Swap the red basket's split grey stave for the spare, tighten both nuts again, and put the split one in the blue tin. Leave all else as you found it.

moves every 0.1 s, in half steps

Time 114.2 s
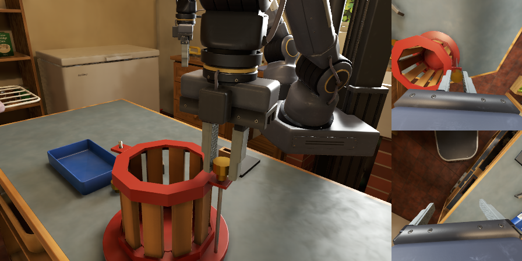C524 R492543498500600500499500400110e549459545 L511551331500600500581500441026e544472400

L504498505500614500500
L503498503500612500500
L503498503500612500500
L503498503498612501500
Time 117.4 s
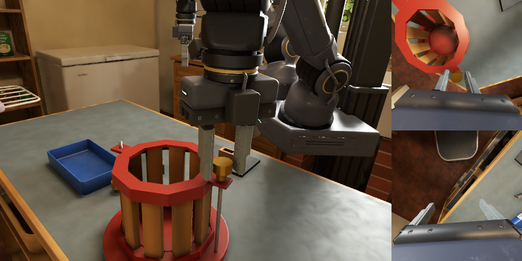C524 R492543498500600500499500400110e550459545 L511551331500600500590500544038e538475403

L501498502501386502500
L502498501500388500500
L501498502500388500500e471522513
L502498501500388500500
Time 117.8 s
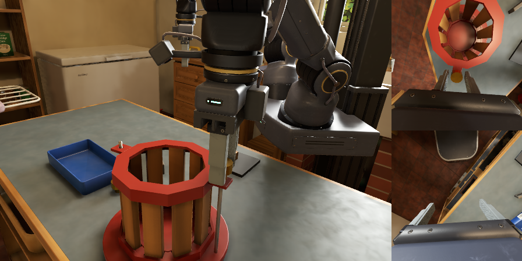C524 R492543498500600500499500400110e549459545 L511551331500600500528500596038e532478406

L502498501500386500500
L502498501500388500500
L503498503500396500500
L503498503500434500500e483516507
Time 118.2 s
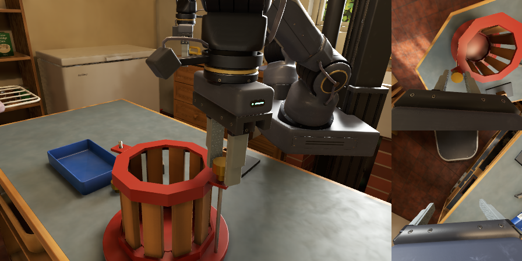C524 R492543498500600500499500400110e550459545 L511551331500600500450500587038e528482407

L502498501500474500500
L501498502
hold
hold
hold
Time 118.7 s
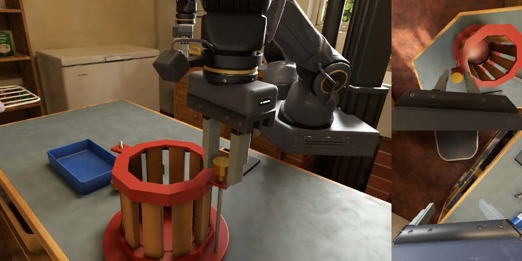C524 R492543498500600500499500400110e550459545 L511551331500600500440500580038e527484408

L502498501498506501478
L502498501498518501500
L502498501500554500500
L502498501500590500500
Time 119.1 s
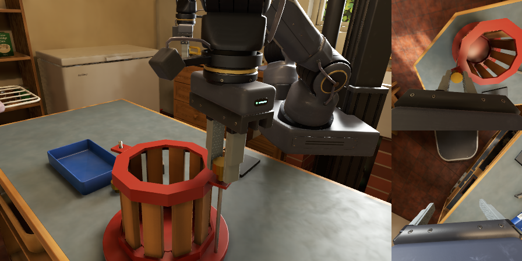C524 R492543498500600500499500400110e549459545 L511551331500600500456500590026e528482407

L502498501500610500500
L502498501500612500500e519484492
L503498503500612500500
L503498503500614500500
